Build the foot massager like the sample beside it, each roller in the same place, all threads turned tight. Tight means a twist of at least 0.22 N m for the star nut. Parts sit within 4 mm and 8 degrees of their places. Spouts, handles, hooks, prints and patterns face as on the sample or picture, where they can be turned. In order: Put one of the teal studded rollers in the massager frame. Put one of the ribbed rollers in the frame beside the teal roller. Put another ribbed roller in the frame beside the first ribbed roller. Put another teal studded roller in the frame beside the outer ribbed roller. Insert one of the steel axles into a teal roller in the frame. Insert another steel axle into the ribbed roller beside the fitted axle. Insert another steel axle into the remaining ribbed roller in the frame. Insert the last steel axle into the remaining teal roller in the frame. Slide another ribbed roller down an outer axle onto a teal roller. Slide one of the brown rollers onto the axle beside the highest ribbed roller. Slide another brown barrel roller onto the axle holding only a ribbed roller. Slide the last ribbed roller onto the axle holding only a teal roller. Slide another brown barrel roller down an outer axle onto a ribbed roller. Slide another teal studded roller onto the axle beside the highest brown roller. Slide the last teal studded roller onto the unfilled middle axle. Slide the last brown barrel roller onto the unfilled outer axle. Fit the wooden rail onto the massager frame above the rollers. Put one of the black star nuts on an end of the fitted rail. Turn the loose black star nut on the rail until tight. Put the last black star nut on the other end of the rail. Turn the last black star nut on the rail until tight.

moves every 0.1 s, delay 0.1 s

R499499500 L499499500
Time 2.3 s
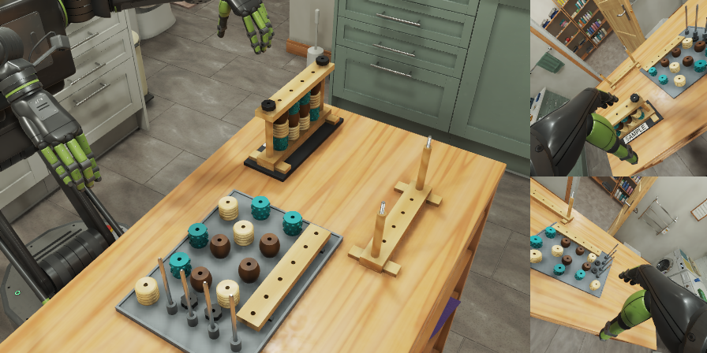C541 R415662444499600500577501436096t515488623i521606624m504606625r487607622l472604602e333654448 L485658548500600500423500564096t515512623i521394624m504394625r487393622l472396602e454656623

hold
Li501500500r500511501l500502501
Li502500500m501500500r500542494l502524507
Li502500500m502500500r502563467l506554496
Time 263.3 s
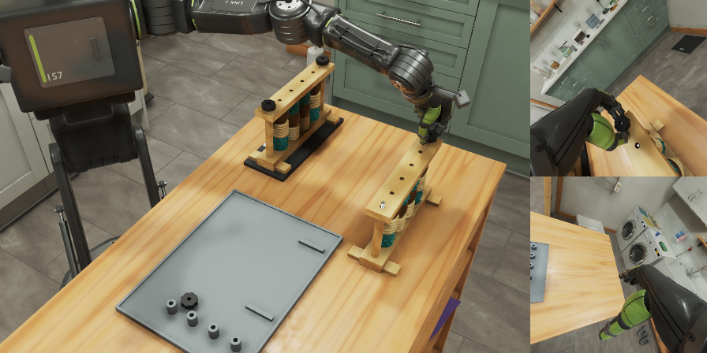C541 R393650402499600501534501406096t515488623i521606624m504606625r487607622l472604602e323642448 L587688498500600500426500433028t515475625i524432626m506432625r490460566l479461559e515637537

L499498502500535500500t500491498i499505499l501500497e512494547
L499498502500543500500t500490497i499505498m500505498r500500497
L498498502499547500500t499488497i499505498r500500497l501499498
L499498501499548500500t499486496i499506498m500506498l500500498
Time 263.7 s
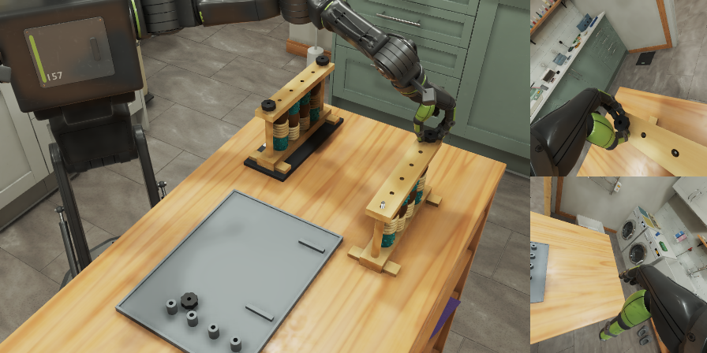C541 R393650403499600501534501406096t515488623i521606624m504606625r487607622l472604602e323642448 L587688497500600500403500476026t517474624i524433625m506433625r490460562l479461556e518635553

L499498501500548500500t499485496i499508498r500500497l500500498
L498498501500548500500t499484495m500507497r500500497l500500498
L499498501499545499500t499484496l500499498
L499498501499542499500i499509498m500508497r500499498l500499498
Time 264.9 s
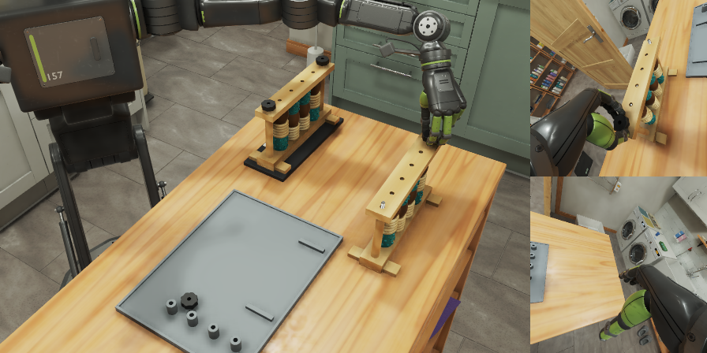C541 R393650402499600501534501406096t515488623i521606624m504606625r487607622l472604602e323642448 L587689497500600499480501598025t516474624i524435625m506433625r490458556l478459551e519642557

hold
L498498501500499499500t499488497i499505498m500505498
L498498501500497499500t500497500i500501500m500502500
L498498501500488500500t500501500i500499500m500499500
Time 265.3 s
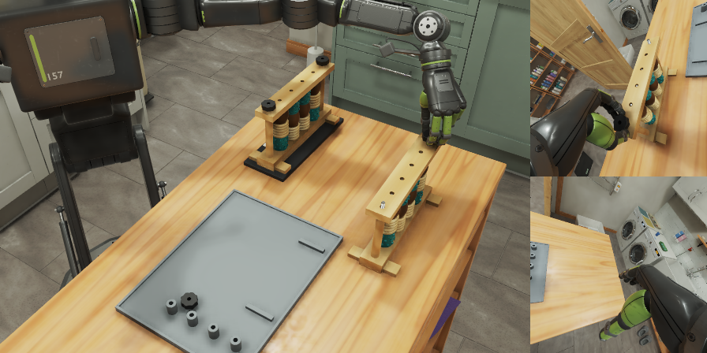C541 R393650403499600501535501406096t515488623i521606624m504606625r487607622l472604602e323642448 L587688497501600499479501598026t515474624i524434625m506433625r490458556l478459551e519641559

L498498501500478500500t500503500i500497500m500497500
L498498502500469500500t501505500i500493500m500495500r500500501
L499498502499464500500t501507500i500490500m500491500r500502503l501502503
L499498501499462500500t500505500m500494500r500502506l500502505e498495513
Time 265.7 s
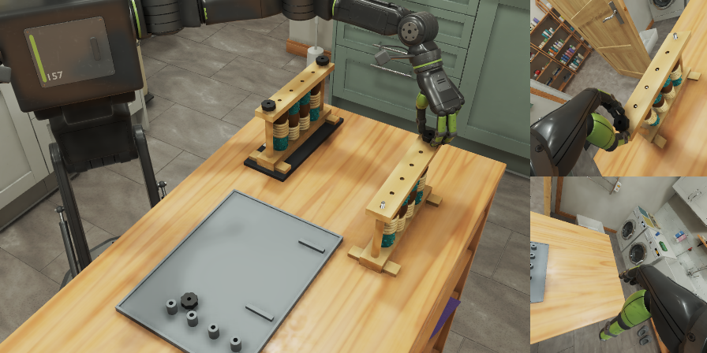C541 R393650403499600501534501406096t515488623i521606624m504606625r487607622l472604602e323642448 L587688498500600500441500581038t516480625i524427625m506427625r490458557l479459552e519641570

L498499500500461500500i499497500m500497500r500501504
L498498500500459500500r500500503
L499498500500456500500r500500502l501500502
L500498501500453500500r500500502
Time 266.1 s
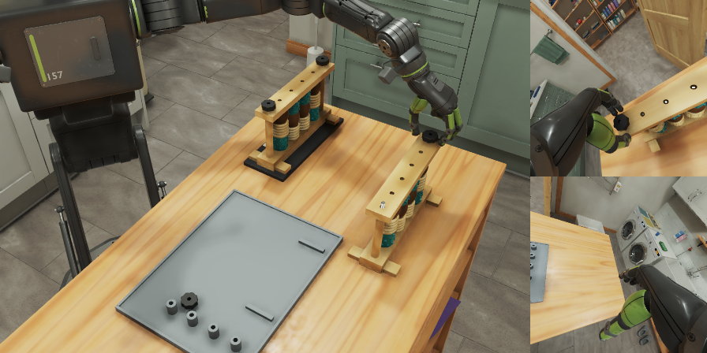C541 R393650402499600501534501406096t515488623i521606624m504606625r487607622l472604602e323642448 L587688498500600500406500534044t515482624i523424625m506424625r490460562l478461556e519639569

L499498501500452500500r500500502l500500502
L499498501500452500500r500500502l500500502e497488453
L499498501500452500500r500500502
L499497501500453500500
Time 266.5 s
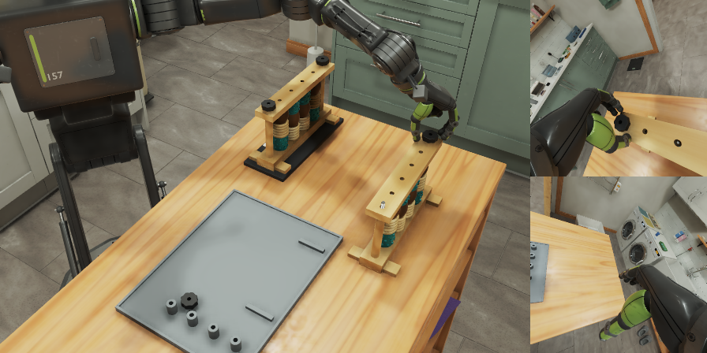C541 R393650403499600501534501406096t515488623i521606624m504606625r487607622l472604602e323642448 L587688498500600499404500473044t515483624i523424625m506424625r490460565l478461559e519636557

L498499501501460500500
L497499501501470500500
L497499501500484500500
hold
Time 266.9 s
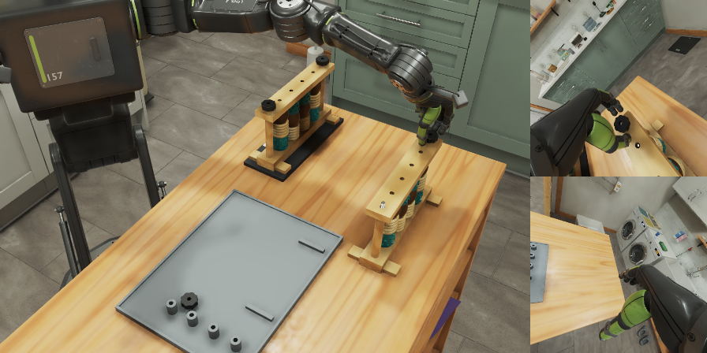C541 R393650402499600501534501406096t515488623i521606624m504606625r487607622l472604602e323642448 L587688497500600500430500429044t515483624i523424625m506424625r490460566l479461559e514637535

hold
hold
L498498501500500500500t500495500i500505500m500505500
L498498500500499500500
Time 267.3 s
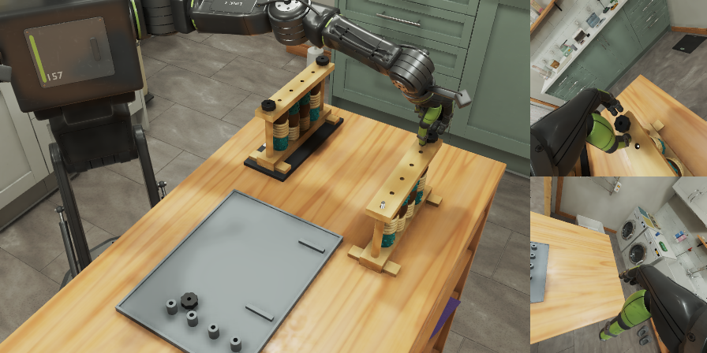C541 R393650403499600500535501406096t515488623i521606624m504606625r487607622l472604602e323642448 L587688498499600500431499427043t515482624i523424625m506424625r490460566l479461559e513637533

Lt500495500i500505500m500505500
Lt500496500i500504500m500505500
Lt500496500i500504500m500505500
Lt499496500i500504500m500505500
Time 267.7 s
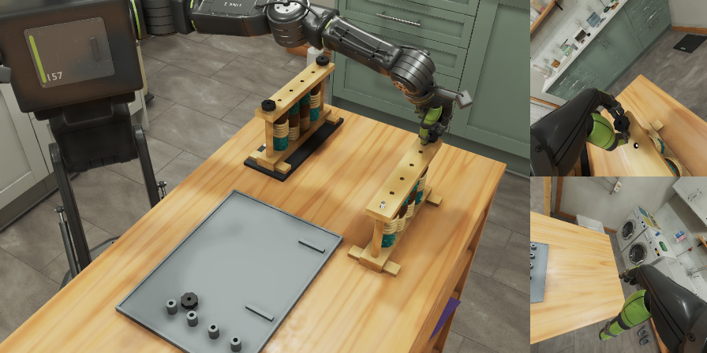C541 R393650402499600501534501406096t515488623i521606624m504606625r487607622l472604602e323642448 L587688497499600500432499427031t516477625i523431625m506431625r490460566l479461559e513638532

L498498502500501500500t499501500i500504500m500505500
L498499502500503500500i500505500m500499500
L498499502500512500500t500497499i501500500m500501499
L497498501500524500500t500488498i500501500m500503499r500500499e512490538
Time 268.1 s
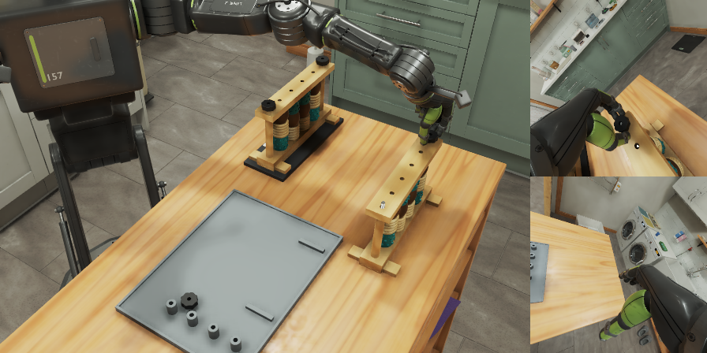C541 R393650402499600501534501406096t515488623i521606624m504606625r487607622l472604602e323642448 L587689498499600500426499432029t515478625i524434626m506433625r490460566l479461559e514637536

L498498502500536500500t501484497i499504499m500507498r500500497l501500497
L498498502500543500500i499506498
L498499501499547500500t500486497i499508498m500507498r500500497
L499499500499548500500t499485496r500500497l501500498
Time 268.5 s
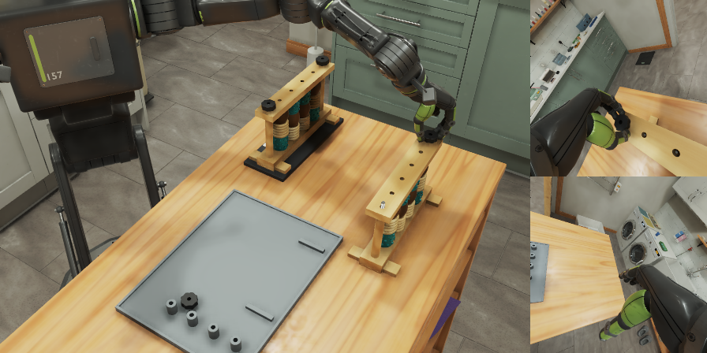C541 R393650403499600501534501406096t515488623i521606624m504606625r487607622l472604602e323642448 L587688498499600501403499476026t517474625i524433626m506434625r490460563l479461557e518635553

L498498500499548499500t499483495i499510497m500508497l500500498
L498498500500547499500m499509497r500500497l500500498e499507528
L498499500500545500500l500500498
L498498500499542500500i498510497r500499497l500499498
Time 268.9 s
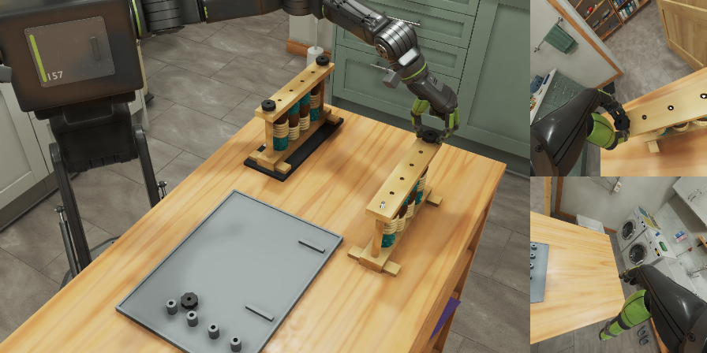C541 R393650403499600501534501406096t515488623i521606624m504606625r487607622l472604602e323642448 L587689498500600500410500544025t516474624i524433625m506434625r490460560l479461554e519639569

L498498501499540500500
L498498501500539500500
L498498500500537500500r499499499l500499499
L498498500499534500500
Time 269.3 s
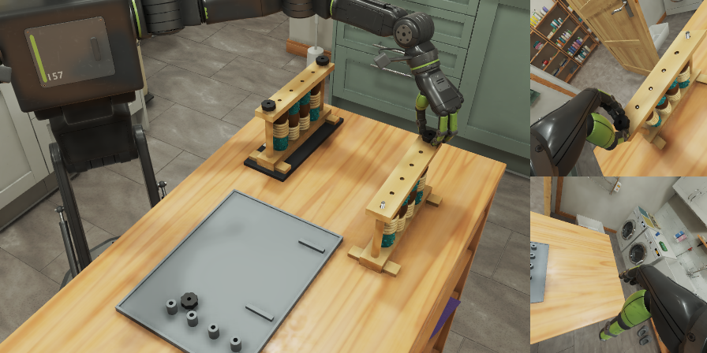C541 R393650403499600501534501406096t515488623i521606624m504606625r487607622l472604602e323642448 L587688497500600500455500589025t515474624i524434625m505435625r490459557l479459552e519641567

L498498501499528500500
L497498500500517499500t501485496i499508498m501507497r500499499l500499499
Lt501488497i499507498m501506497
L497498501500501500500t501487497m500506498r500499499
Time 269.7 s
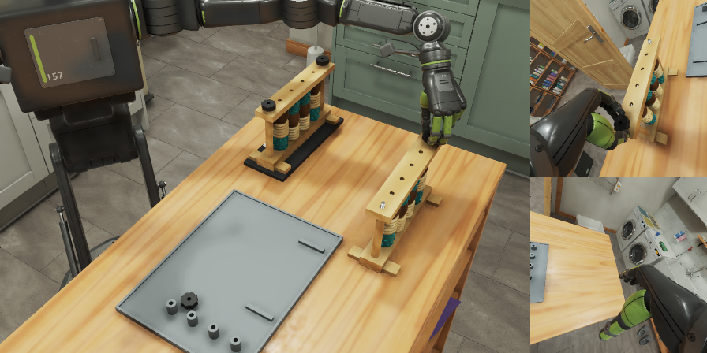C541 R393650402499600501534501406096t515488623i521606624m504606625r487607622l472604602e323642448 L587689497501600499480501598025t515475624i523434625m506435625r490458556l478458551e519641558

Lt501485497i499508498m500507498
Lt501483496i499509498m500508497
Lt501487497i499507498m500506498
L498498501500499500500t500497499i500502499m500502499
L498498501500496500500t500502500i500499500m500499500
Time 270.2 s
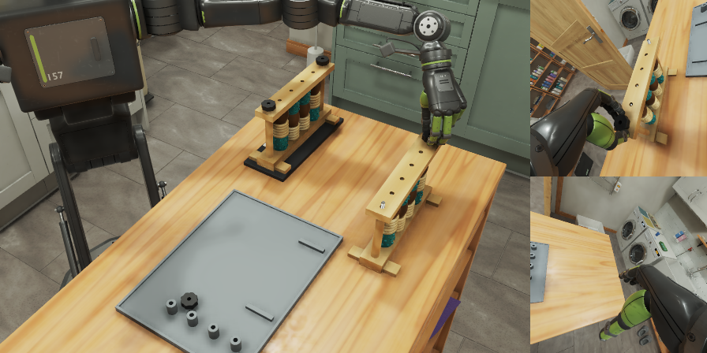C541 R393650403499600501534501406096t515488623i521606624m504606625r487607622l472604602e323642448 L587689497500600499480501598026t515475624i524434625m506434625r490457556l478458551e519641558

L498498501500487500500t500503500i500496500m500496500
L498498502500477500500t500505500i500494500m500493500r500500501
L498498502500469500500t501507500i500492500m500491500r500501502l500500503e499496528
L498498501500464500500t500505500r500502506l501502505
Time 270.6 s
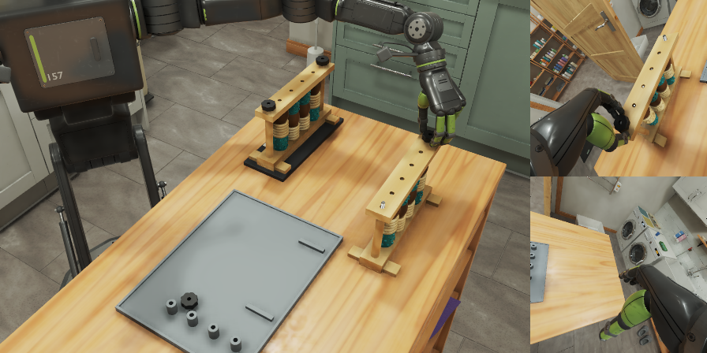C541 R393650403499600501534501406096t515488623i521606624m504606625r487607622l472604602e323642448 L587688498500600500452500588038t515481624i524427625m506427625r490458557l478458552e519641568

L498498500500462500500t500502500m500497500r500501504l501503504
L498499500500460499500l501502504
L499499500500459500500t500499500r500500502l500500503
L499498500499456500500
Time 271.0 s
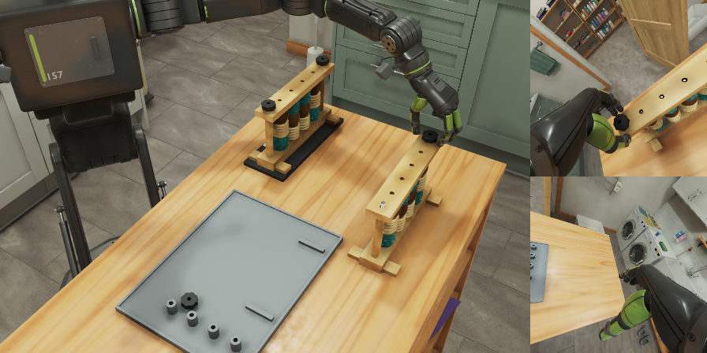C541 R393650403499600501534501406096t515488623i521606624m504606625r487607622l472604602e323642448 L587689497500600500412500547044t515483624i524424625m506424625r490459561l479461557e519639570

L499498501500453500500r500500502l500500502
L499498502500452500500r500500502
L499498501500452500500r500500502
L499499501501452500500r500500502e492492445
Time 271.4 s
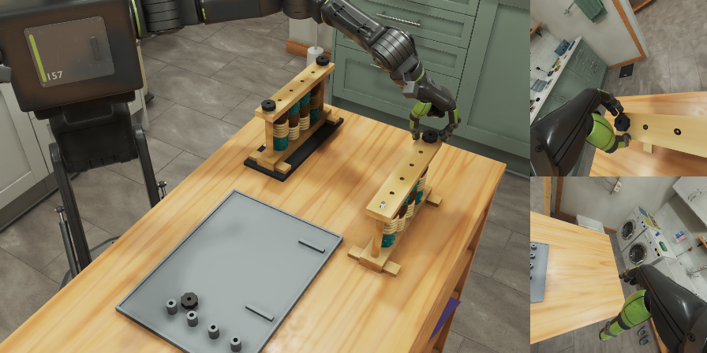C541 R393650403499600501534501406096t515488623i521606624m504606625r487607622l472604602e323642448 L587688498500600499401500489043t515482624i524424625m506424625r490459564l478461559e519637562

L498499501501454500500
L498497501500461500500r500501501
L498498501500471500500
L498499501500485500500
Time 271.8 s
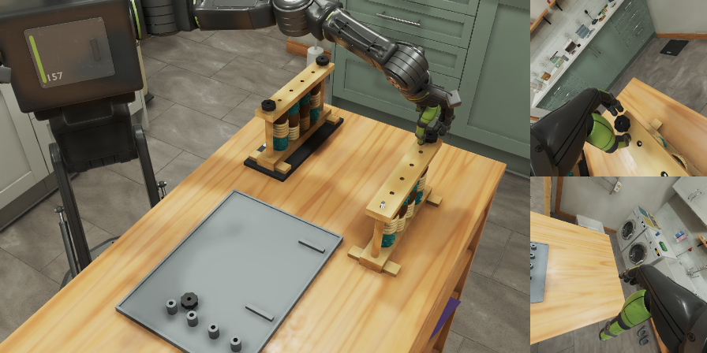C541 R393650402499600501534501406096t515488623i521606624m504606625r487607622l472604602e323642448 L587688498500600500428499430043t515482624i524424625m506424625r490460566l478461559e514637535

hold
hold
L498498502500500500500
hold
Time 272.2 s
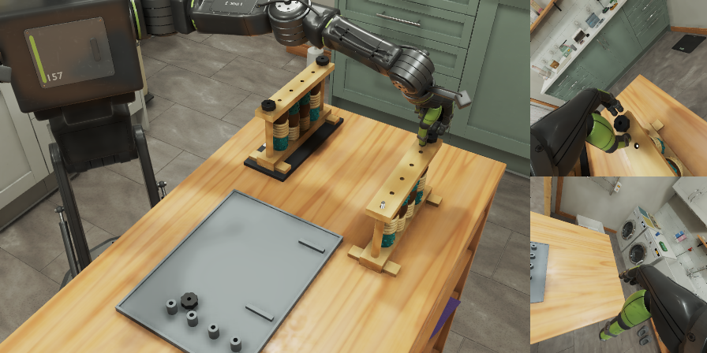C541 R393650403499600500535501406096t515488623i521606624m504606625r487607622l472604602e323642448 L587689498499600499431499428043t515482624i524424625m506424625r490460566l478461559e513638533

hold
L497498501
Lt500497500i500502500m500502500
L498498502t500495500i500505500m500505500
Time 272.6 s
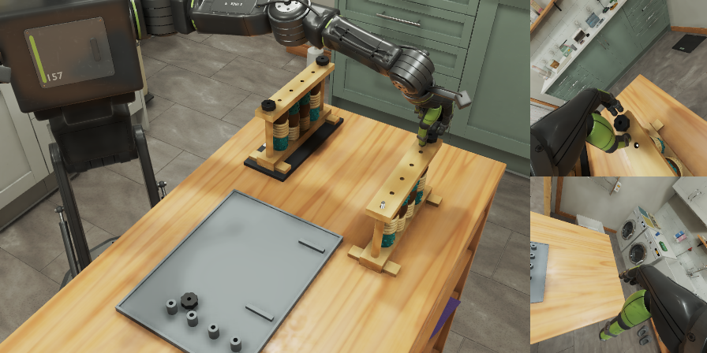C541 R393650402499600501534501406096t515488623i521606624m504606625r487607622l472604602e323642448 L587689498499600500431499428043t515482624i524424625m506424625r490460566l478461559e513638533

L498498502500499500500t500495500m500505500
L498498501t500495500i500505500m500505500
Lt500496500i500505500m500505500
Lt500496500i500505500m500505500
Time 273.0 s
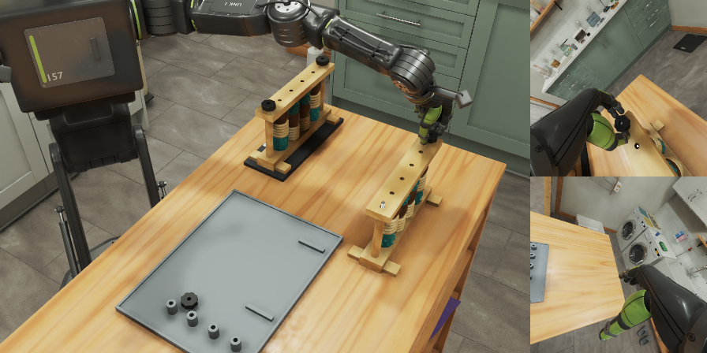C541 R393650403499600501534501406096t515488623i521606624m504606625r487607622l472604602e323642448 L587688498499600500432499427031t515477625i524430625m506430625r490460566l478461559e513638532

Lt500501500i500505500m500505500
Lt500495499i500502499m500502499
L498499501500501499500t501488497i499504499m500504498r500499498l501500498
L498499501500509499500t502481495i499506498m500506497r500500497
